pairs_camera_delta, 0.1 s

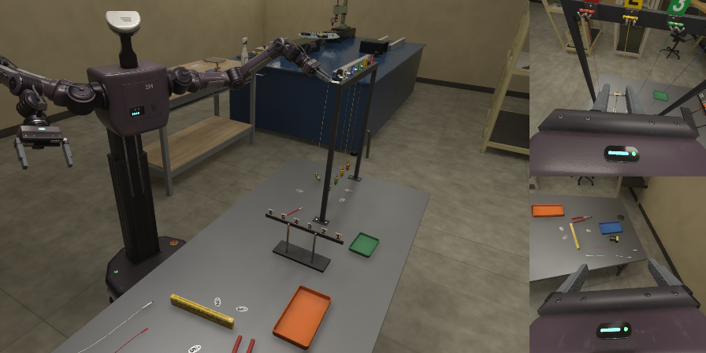R -644 -38 1087, 41 87 -28, -66 7 -75, 110. L 296 -460 1726, 79 61 -10, -42 42 -80, 29. Base. Camera 979, 3 -87 -48

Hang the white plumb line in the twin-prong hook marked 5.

R: position x=+0 y=+0 z=+0 | L: position x=-3 y=-8 z=-19 rotation rx=-0.3 ry=+0.7 rz=-0.3 grip=-10 | base forward=+0 left=+0 turn_left=+0.0
